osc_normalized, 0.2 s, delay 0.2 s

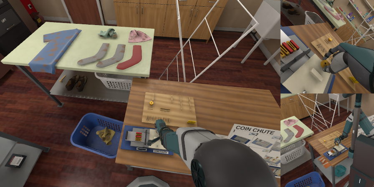R 79 487 69, 0 0 -100, 7 100 0, 6, tips 5 31 124, 25 61 125, 6 45 69. Base. Head 85 55. Camera -53 245 825, 5 57 -82, 100 -9 0

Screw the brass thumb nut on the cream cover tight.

[0.000, 0.000, 0.000, 0.000, 0.000, 0.000, 1.00, 0.009, 0.004, -0.003, -0.009, -0.001, 0.002, 0.000, 0.000, 0.000, 0.000, 0.000, 0.000, 0.000, 0.000]
